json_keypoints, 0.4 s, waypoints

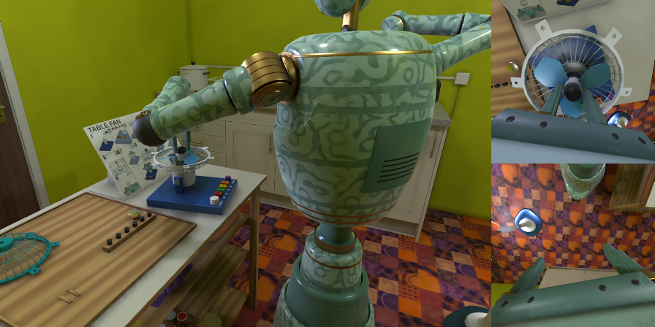R 235 -399 401, 0 0 -100, 57 82 1, 110. L 457 340 195, 0 -1 -100, 22 -97 1, 40. Base. Camera -585 618 573, 82 -42 -38, -46 -89 0
{"right": {"points": [234.1, -399.8, 521.3, 197.8, -452.9, 401.0, 271.4, -345.8, 401.7]}, "left": {"points": [457.3, 340.9, 315.4, 463.8, 310.6, 195.6, 450.5, 368.9, 195.1]}, "base": [0.0, 0.0, 0.000]}

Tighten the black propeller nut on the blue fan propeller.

{"right": {"points": [234.1, -400.0, 521.5, 197.8, -453.1, 401.1, 271.5, -346.0, 401.9]}, "left": {"points": [457.0, 340.9, 315.6, 483.2, 325.1, 195.7, 430.8, 353.9, 195.4]}, "base": [0.0, 0.1, 0.000]}
